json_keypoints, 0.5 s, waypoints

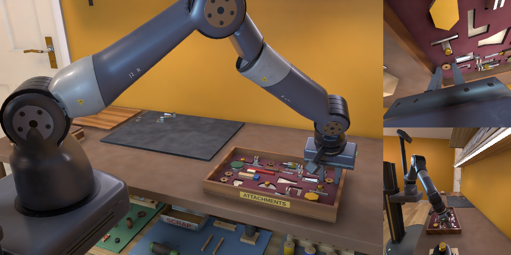R 496 -465 29, 44 -1 -90, 2 100 0, 26. Base. Camera -373 -537 515, 82 43 -38, 44 -89 -6
{"arm": {"points": [444.0, -464.3, 137.1, 496.1, -488.0, 29.2, 496.7, -442.2, 29.2]}, "base": [0.0, 0.0, 0.000]}

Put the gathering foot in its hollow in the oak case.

{"arm": {"points": [448.9, -460.4, 171.0, 497.8, -481.5, 61.5, 498.8, -440.5, 61.7]}}
